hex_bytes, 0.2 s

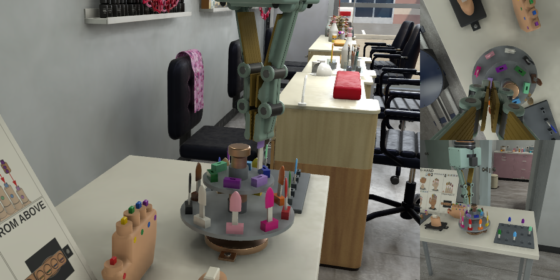R 72 169 667, 0 100 0, -70 0 71, 2. Camera 1215, 0 28 96, 100 -2 0

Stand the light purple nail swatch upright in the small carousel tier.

7FD7FE85B800800800FFF
